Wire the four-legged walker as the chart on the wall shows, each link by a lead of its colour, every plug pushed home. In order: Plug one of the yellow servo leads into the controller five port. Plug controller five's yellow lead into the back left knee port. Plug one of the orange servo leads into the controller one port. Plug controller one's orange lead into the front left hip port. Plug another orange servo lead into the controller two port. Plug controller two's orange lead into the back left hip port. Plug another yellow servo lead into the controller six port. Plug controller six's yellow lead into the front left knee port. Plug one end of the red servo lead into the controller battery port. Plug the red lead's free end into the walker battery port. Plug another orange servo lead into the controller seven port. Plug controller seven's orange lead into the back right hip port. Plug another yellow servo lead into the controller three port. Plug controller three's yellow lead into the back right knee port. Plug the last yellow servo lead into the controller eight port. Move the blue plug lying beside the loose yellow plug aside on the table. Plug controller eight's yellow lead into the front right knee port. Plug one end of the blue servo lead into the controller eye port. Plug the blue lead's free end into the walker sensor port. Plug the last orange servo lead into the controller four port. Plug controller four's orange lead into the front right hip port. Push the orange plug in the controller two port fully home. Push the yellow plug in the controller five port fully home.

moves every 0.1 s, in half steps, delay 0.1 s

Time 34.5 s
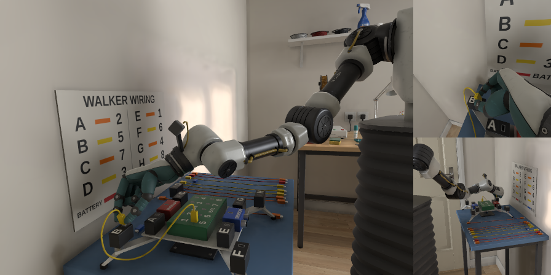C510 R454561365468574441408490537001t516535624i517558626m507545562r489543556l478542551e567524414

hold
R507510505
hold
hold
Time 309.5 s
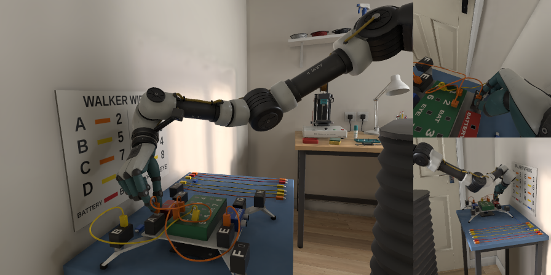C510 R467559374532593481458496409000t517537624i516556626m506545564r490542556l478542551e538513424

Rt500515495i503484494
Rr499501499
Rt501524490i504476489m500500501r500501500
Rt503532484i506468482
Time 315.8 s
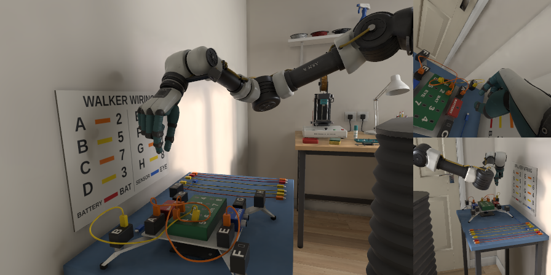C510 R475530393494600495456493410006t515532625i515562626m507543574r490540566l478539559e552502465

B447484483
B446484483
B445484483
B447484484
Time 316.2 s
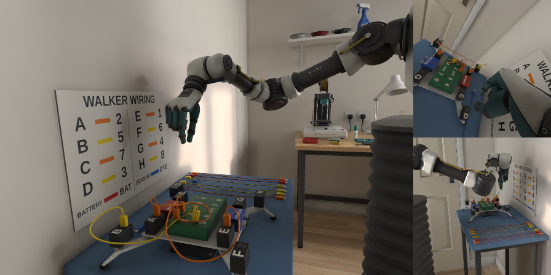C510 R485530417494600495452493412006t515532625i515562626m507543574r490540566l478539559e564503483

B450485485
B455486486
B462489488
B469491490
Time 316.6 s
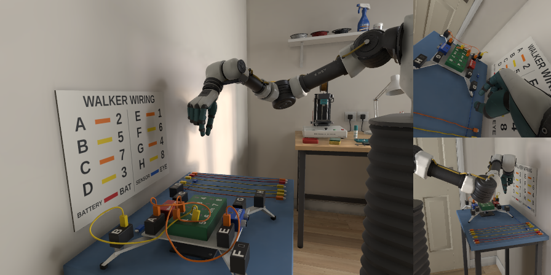C510 R498530443493600495449492415006t515532625i515562626m507543574r490540566l478539559e579503505

B478493493
B488495496
R496500495502500499500
hold
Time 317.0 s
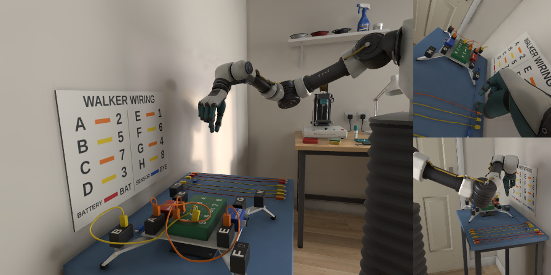C510 R505530456493600495447492416006t515532625i515562626m507543574r490540566l478539559e587503515

hold
hold
hold
R494510519501500504500
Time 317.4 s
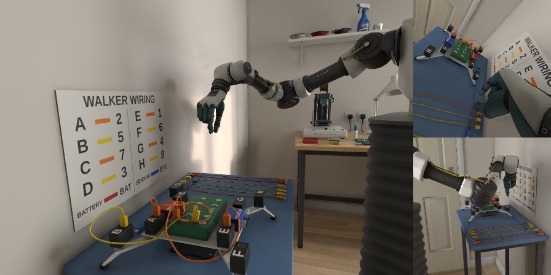C510 R504530455493600496447493416006t515532625i515562626m507543574r490540566l478539559e586503515

R481528533505498509500
R473544545512496517500
R470550550516494524500
R472548549518494530500
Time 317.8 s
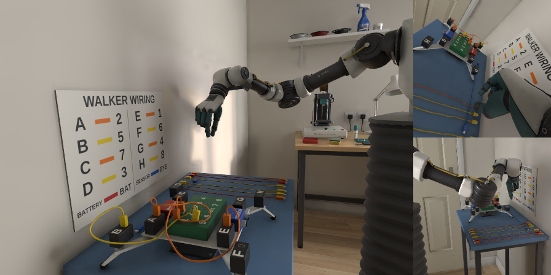C510 R500535461487599500448493415006t515532625i515562626m507543574r490540566l478539559e588503517

R475544546519494532500
R478542541521492531500
R480544540521492531500
R481544538519494532500
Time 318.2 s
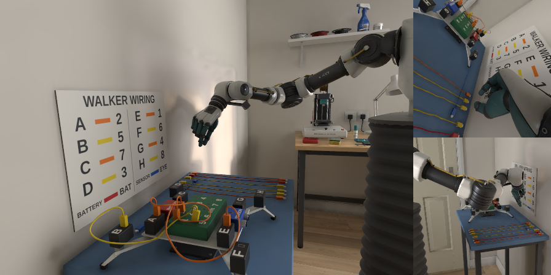C510 R493545471467594511454495411006t515532625i515562626m507543574r490540566l478539559e592504520

R481544538519494532500
R481548538519492532500
R481554538519492532500
R481562538516494530500
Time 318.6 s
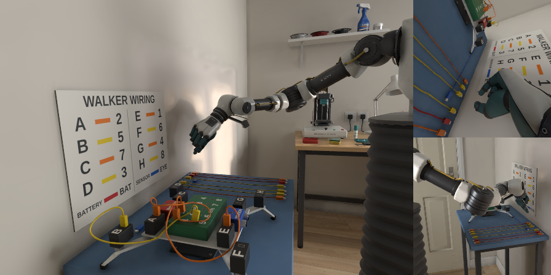C510 R487556480445581522460497408006t515532625i515562626m507543574r490540566l478539559e597511521

R483568533516494529500
R490556520511496520500
R496538508
R500516500
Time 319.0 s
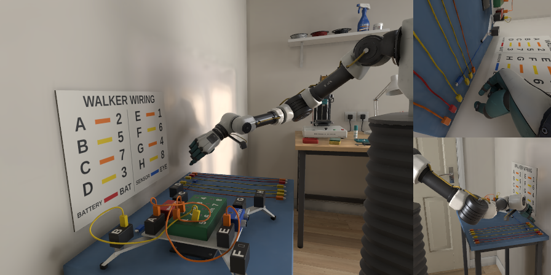C510 R484568486432568526464499407006t515532625i515562626m507543574r490540566l478539559e600520515

hold
R504496499
hold
hold
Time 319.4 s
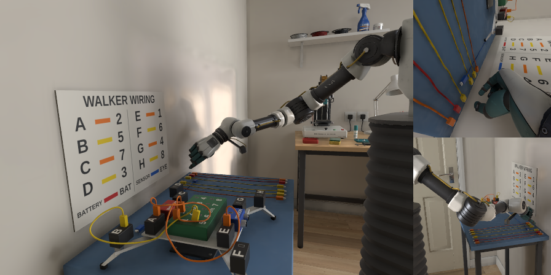C510 R484570487432568526464499407006t515532625i515562626m507543574r490540566l478539559e601521515

R503526497503500501500
R501554496503502501500
R493560498503502501500
R484540503
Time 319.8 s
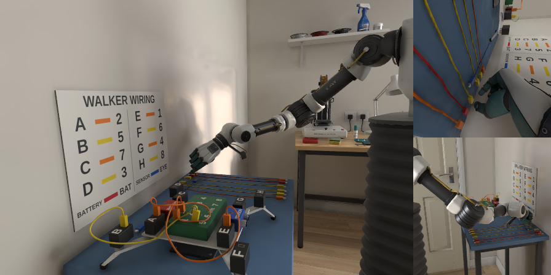C510 R483578487432568528463500407006t515532625i515562626m507543574r490540566l478539559e600525509

R483522506
R487510504
R494500502
hold
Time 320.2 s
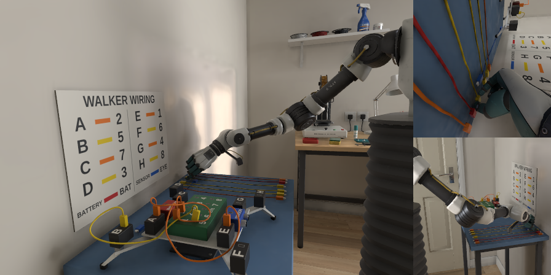C510 R480582488431567528463500407006t515532625i515562626m507543574r490540566l478539559e597526504

hold
Rt501506500i501494500
hold
Rt500506500i501493500
Rt500504498i501494498
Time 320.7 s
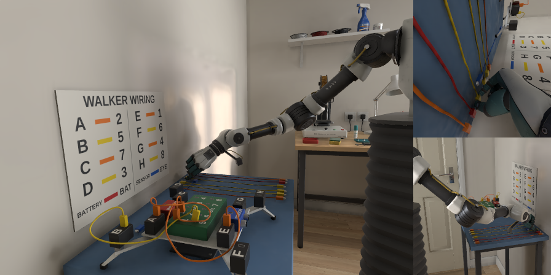C510 R480581487431567528463500407002t515535625i515560627m507543574r490540566l478539559e597526504

Rt501510496i502489495m500500498r500500498l501500499
Rt502516494i503483493m500500497r500500497l501500497
Rt502516494i503482493m500500497r500500497
Rm500500497r500500497l501500497
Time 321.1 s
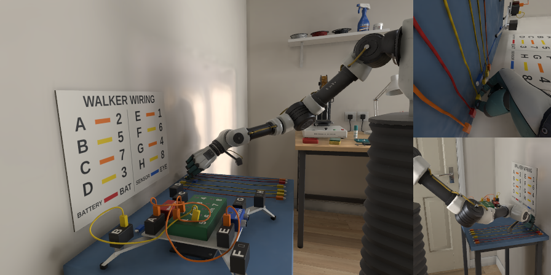C510 R479581487431567528463500407000t515536624i516559626m507543572r490540564l479539557e597526504

R504500501m500500497r500500497
Rm500500497r500500497l500500498
Rm500500497r500500497l500500498
hold
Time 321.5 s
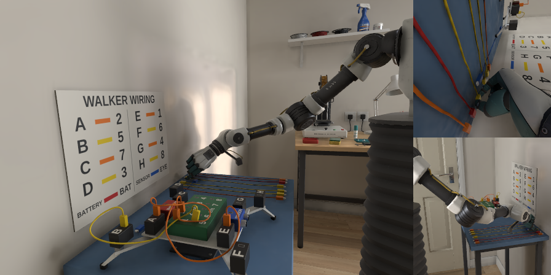C510 R479581488431567528463500407000t515536624i516559626m507544569r490540560l479539555e597526504

R504492499m500500497r500501498l500501498
R504480499500502500500
R502460493497504499500t501513496i502485495m500500497r499501498
R500440487493506498500t501508498i502490497r499501498l500501499
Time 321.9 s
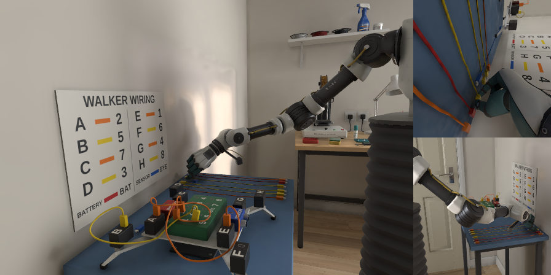C510 R479580488431567528462500407000t515536624i516558626m507544565r490541558l479540552e598526506

R496426476488510496500t501507498i502492497m500501498
R495420466485514494500i501492498m500501500r500502500
R491416454482516491500
R487412441480518490500r500501501
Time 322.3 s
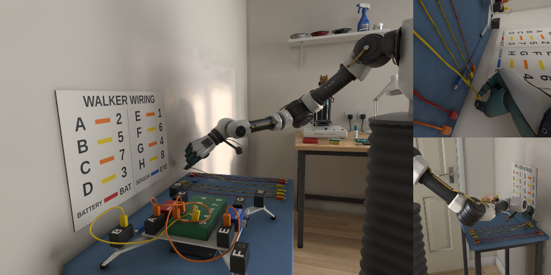C510 R479568484435571527456495410001t515535624i516559626m507545563r490542556l478541551e597523508

R486412431477520487500
R487416422474522485500
R488422418474524485500
R490432417472524486500
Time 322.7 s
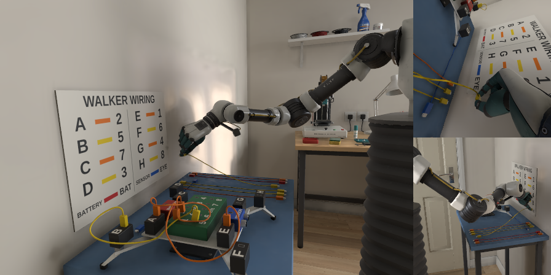C510 R476550468447582523442484420001t515535624i516559626m507545564r490543557l478541551e589523498

R490438417473524488500
R492444418473522488500
R495450415473522488500
R498454417473522488500
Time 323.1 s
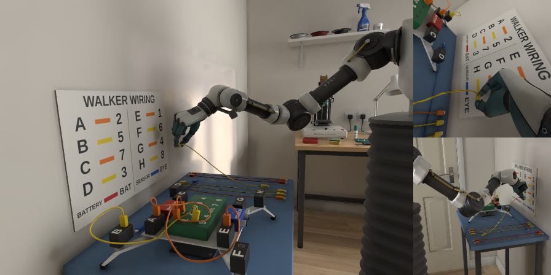C510 R474540454457589515430477433001t515535624i516559626m507545564r490543557l478541551e584523485

R500460416473524488500
R503466419473524488500
R507470418472524490500
R507472420472524490500
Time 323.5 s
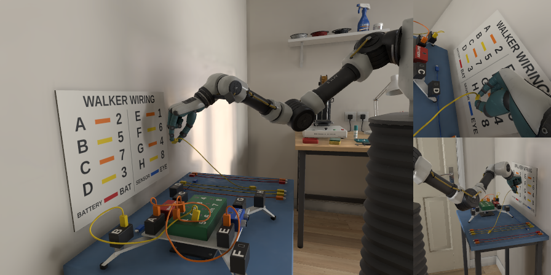C510 R474533436467594504418473450001t515535624i516559626m507545564r490543557l478541551e581522469

R509474417472524492500
R511476418474526492500
R516480419474526492500
R516480419474526492500
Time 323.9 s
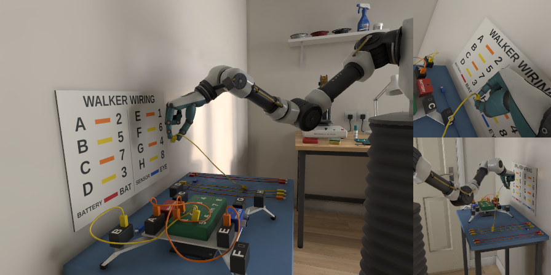C510 R475528417473596489408471474001t515535624i516559626m507545564r490543557l478541551e581520451

R519482418472526492500
R521482417474526492500
R525484416474526492500
R527486415474526492500
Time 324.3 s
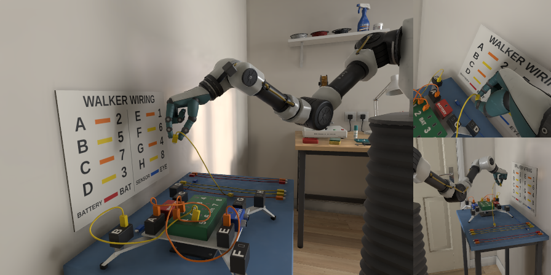C510 R478525402475594477404473494001t515535624i516559626m507545564r490543557l478541551e583518441

R530496417474528492500
R533508415477528493500
R535528421477526493500
R536550431476526491500
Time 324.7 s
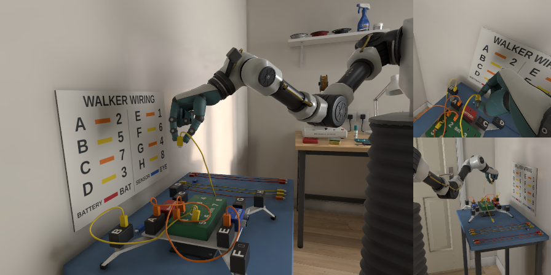C510 R483525385475591466403480516001t515535624i516559626m507545564r490543557l478541551e588516429

R532572450478524490500i502490497l500500501
R528588463479522492500i501491497
R524594477479520492500
R518588492483516493500
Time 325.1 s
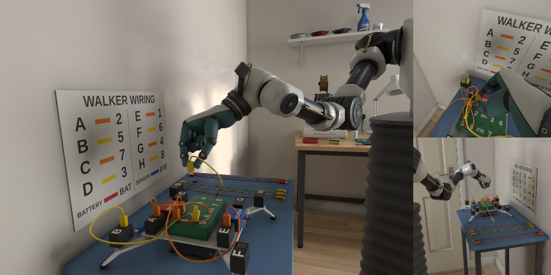C510 R489538373474586456407490535001t515535624i516558626m507545564r490543557l478541552e594518424

R513566500488512496500
R509542503
R507520502
hold
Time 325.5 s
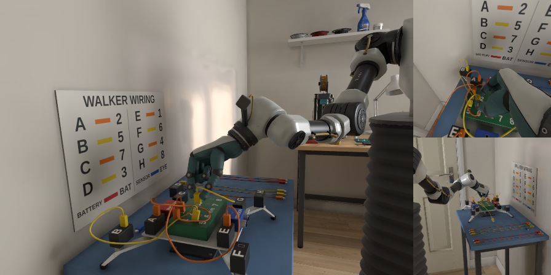C510 R492554372473583451410497544002t515535624i516558626m507545564r490543557l478541552e598523425

hold
R503496501
hold
hold
